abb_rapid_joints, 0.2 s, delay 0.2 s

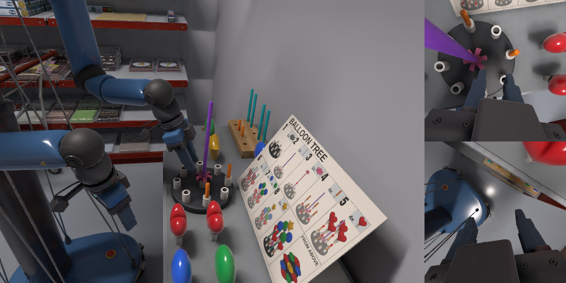R joints -3 -13 113 10 -93 -55, 379 -160 122, 12 18 -98, 86 -51 1, 63. L joints -27 3 101 -10 -82 25, 502 47 155, 40 -1 -91, -2 -100 0, 30. Torso joints 837. Base. Camera 644 -562 622, -12 84 -53, 98 17 6
T_ROB_R: MoveAbsJ [-3.2,-13.0,113.3,10.2,-92.9,-55.0], vmax, fine, tool0;
T_ROB_R: g_MoveTo 63.0;
T_ROB_L: MoveAbsJ [-26.6,2.6,100.9,-10.0,-81.9,25.3], vmax, fine, tool0;
T_ROB_L: g_MoveTo 29.6;
Set_torso [837.3];
Set_base [0.0,0.0,0.0];

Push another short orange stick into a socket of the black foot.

T_ROB_L: MoveAbsJ [-20.4,-1.8,106.8,-7.9,-82.7,19.4], vmax, fine, tool0;
Set_base [0.0,0.1,0.0];
